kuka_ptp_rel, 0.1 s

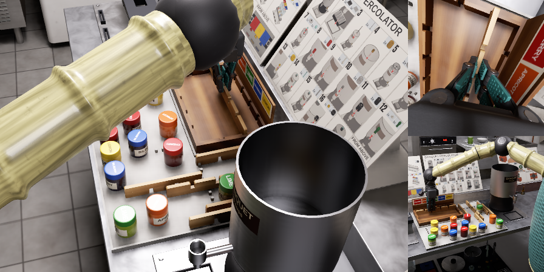R joints 107 1 48 65 -53 -62 -22, 894 103 63, 1 3 -100, 94 -35 0, 7. Torso joints 598. Camera 232 -666 842, 45 56 -69, 80 -60 2

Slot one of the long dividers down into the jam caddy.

PTP_REL {A1 -0.23, A2 -0.28, A3 -0.20, A4 -0.30, A5 -0.03, A6 -0.10, A7 -0.05}
GRIP(0.4)
